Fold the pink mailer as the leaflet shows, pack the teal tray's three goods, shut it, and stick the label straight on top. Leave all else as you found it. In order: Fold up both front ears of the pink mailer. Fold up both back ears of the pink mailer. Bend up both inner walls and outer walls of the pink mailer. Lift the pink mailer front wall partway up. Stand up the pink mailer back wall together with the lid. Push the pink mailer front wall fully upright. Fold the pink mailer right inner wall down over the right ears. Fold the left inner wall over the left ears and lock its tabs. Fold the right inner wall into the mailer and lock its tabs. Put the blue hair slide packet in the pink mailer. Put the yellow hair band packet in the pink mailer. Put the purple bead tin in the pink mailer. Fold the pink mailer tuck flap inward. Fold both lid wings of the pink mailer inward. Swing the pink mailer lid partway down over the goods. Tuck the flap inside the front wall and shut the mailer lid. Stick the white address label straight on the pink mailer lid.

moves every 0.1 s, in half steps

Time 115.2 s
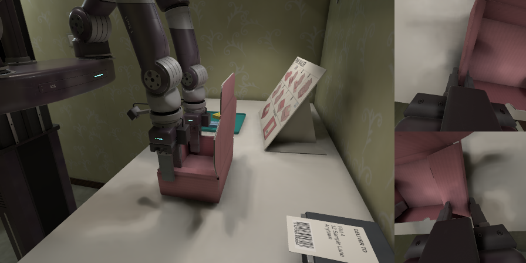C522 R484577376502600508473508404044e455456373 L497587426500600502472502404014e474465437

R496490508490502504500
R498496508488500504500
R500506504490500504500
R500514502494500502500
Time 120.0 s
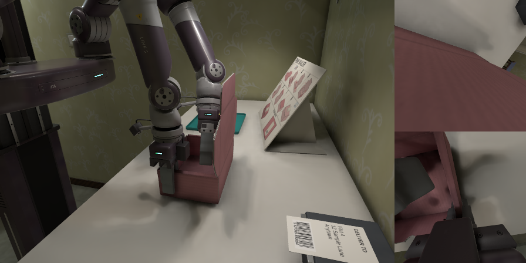C522 R483587373499600497472497404013e458464375 L503577381492587452498451413094e473470432

L491516470
L494508492
hold
hold
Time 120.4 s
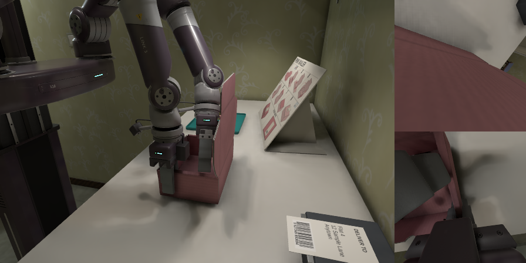C522 R483587373499600497472497404013e459464375 L502579378492587451498451413094e472473430

hold
L500506498
L500512498
L498510500
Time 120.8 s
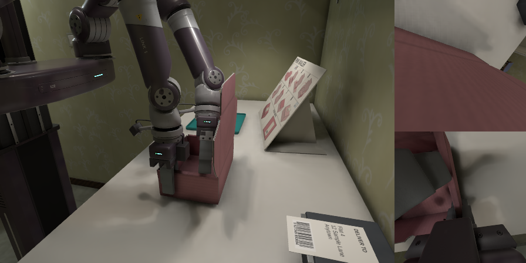C522 R483587373499600497472497404013e459465375 L502580378492586450498450413094e473474430

hold
hold
R498498498496500502509 L498512502
L498518502
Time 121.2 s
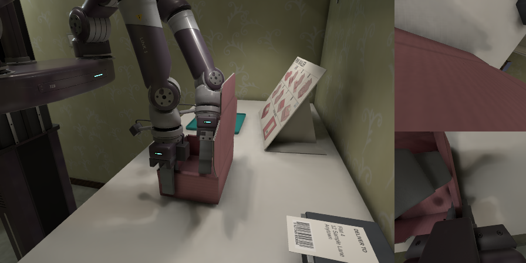C522 R483587373499600497472496404014e459465375 L502580378492585449498448414094e473474430

R498498498 L498520502
R498498498498500500509 L498522502
hold
hold
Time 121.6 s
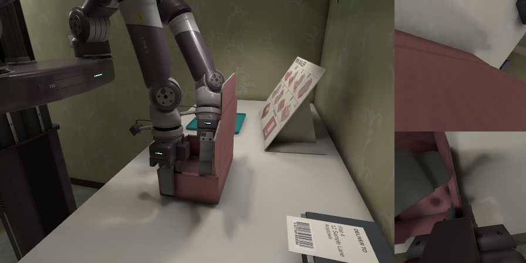C522 R483587372499600496472495404015e459465376 L502581378491585447498447415094e473476431

hold
L496526502
L496532502
hold
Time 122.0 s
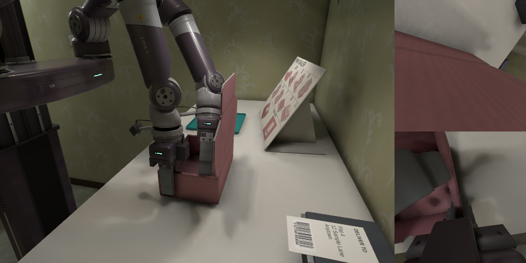C522 R483587372499600496472496404015e459465375 L502581378491584446497446416094e474477431

R500498500500500500509 L496530504
hold
hold
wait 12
R500496498500502500519 L496514504
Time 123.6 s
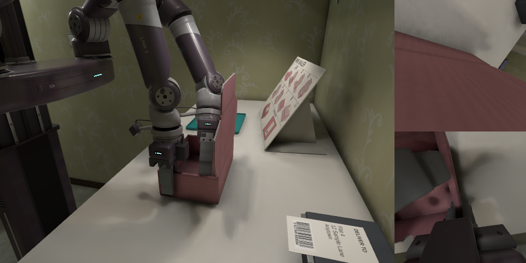C522 R482587373499600496472496404015e459465375 L502581378491583445497445417094e474478431

R500496496500502500523 L496502504
R500490494 L496500502
R496482494
R496460498
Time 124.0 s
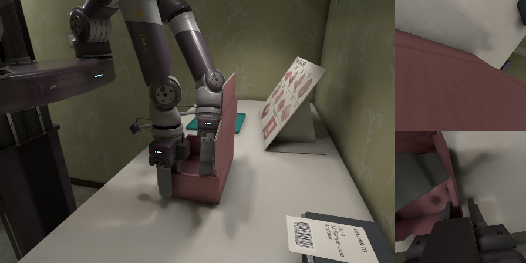C522 R483586371499600496472496404038e458463375 L502581378492586449498449414094e473475430

R498438500 L496500504
R498428500 L496488506
R496430498500500500503 L499474514
R496456498 L508464540
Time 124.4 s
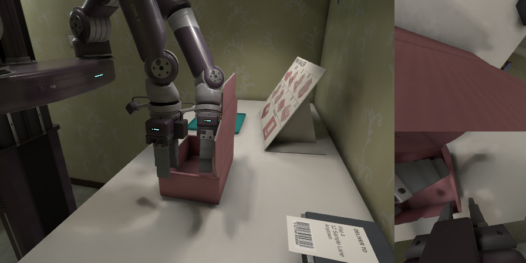C522 R483574371499600496472496404040e452451375 L502579378492586450498450414094e473472431

R498484500 L513466571504502500500
L513464587516512495500
L504460588530524489500
L497454584541530486500
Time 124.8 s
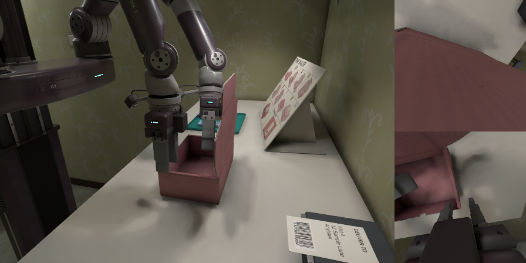C522 R483570371499600496472496404041e452450375 L505571395492591460489460409094e473462438

L493452576543532486500
L496466548528522491500
L499488520512508496500
hold
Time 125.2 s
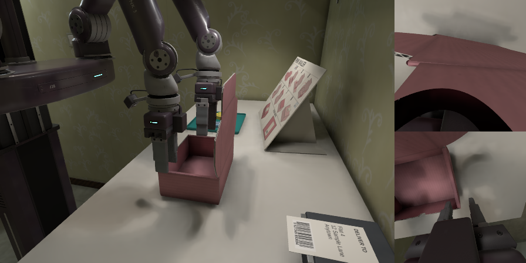C522 R482570371499600496472496404041e452450375 L504564406495598480473479406094e470453438

hold
hold
hold
R496498502 L496498500
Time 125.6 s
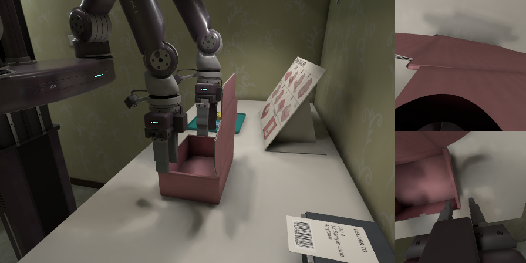C522 R482570371499600496472496404041e452450375 L505564406495598480473480406094e470453438

R494498502 L496498500
L496498500
R498500500
hold
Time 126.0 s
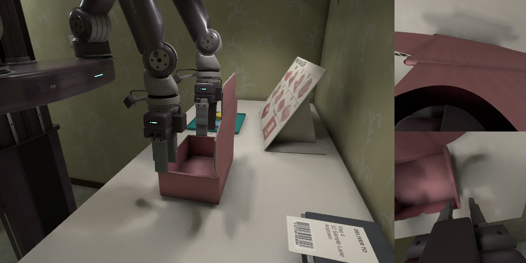C522 R482570371499600496472496404041e452450375 L504564406495598480473480406094e470453438

hold
R497482480516500497504 L506502548504500500496
R498464458532500491509 L512506595506498498492
R500456446541500488500 L509510614508498498500
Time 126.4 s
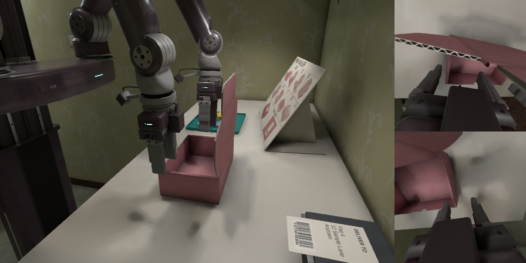C522 R482565365503599511472511405050e449447368 L506565418495598483474482405086e471452443

R500460450538500490500 L505512614508498498496
R503474470524498493500 L503514616510498498500
R502488490508498496500 L505514618510498496496
L505514618508498496500
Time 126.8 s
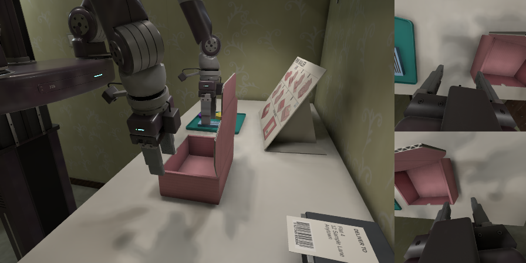C522 R482561359507597525473526407050e445445357 L508568442497599488475488404078e474452455

L503516618508498498496
L503514616510498498500
L503514614510498498496
L503514616510498496500
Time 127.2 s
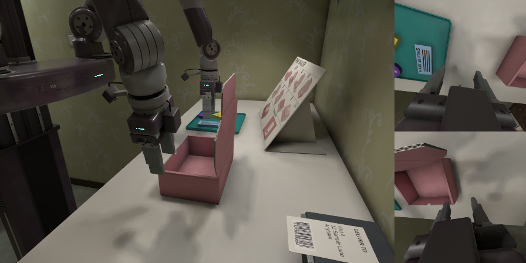C522 R482561360507597525473526407050e445445357 L509572466498600494476493403070e476453468

L503516618510498496496
L503514618510498498500
L504514610510498498500
L501516570
